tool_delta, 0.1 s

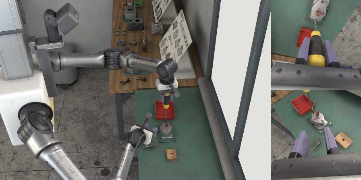R 26 1126 1119, 49 42 76, 84 0 -54, 36. L 110 1073 1280, 0 100 -1, -98 -1 -18, 29. Base. Camera 1280, -2 62 78, 100 4 0

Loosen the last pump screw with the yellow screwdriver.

R500500500 L500499494501500534471
